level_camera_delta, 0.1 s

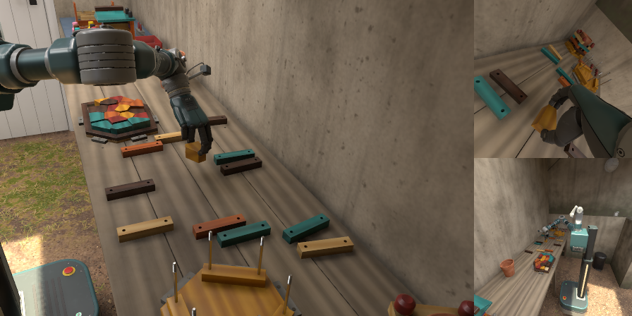R -81 527 910, 0 100 0, 61 0 -79, 49, tips 15 12 124, 24 76 125, 7 76 125, -10 42 57, -22 41 52. Base. Camera 625, 3 52 85, 100 -5 0

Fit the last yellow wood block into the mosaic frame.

R465491532499469500485t500511499i500495499m500493498r500500500l500500500 B500500500
